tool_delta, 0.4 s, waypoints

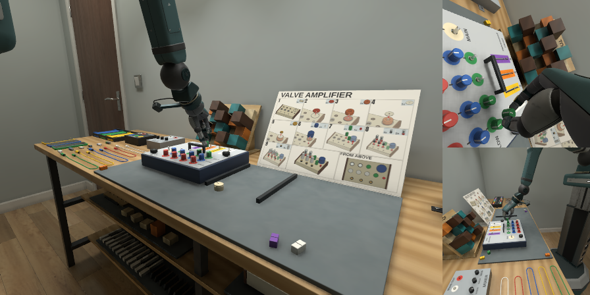R -51 156 739, 27 96 -3, 23 -3 97, 5, tips 15 31 124, 16 59 125, 7 45 63. Base. Camera 266, 0 23 97, 100 1 0

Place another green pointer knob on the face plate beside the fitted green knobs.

R565528489496500487495t501507498i501493498m500500500 B500500500
